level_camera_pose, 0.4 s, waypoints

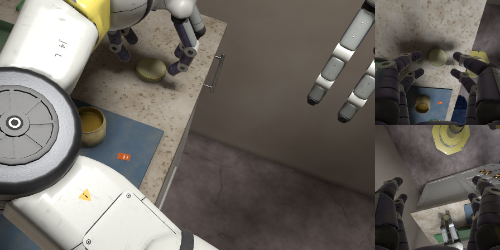R 396 440 540, 0 100 0, -56 0 -83, 202, tips 29 -117 235, 29 116 235, -29 116 235, -29 -116 235. L 24 594 689, 1 100 7, 98 0 -22, 90, tips 29 58 235, 29 -58 235, -29 -57 234, -29 57 234. Camera 667, 14 77 62, 98 -17 0
R599610385500600500444500417202t500500500i500500500m500500500r500500500 L506648422501600507598500478090t500500500i500500500m500500500r500500500

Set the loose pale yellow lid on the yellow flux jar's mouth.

L506655423501600508598500478091
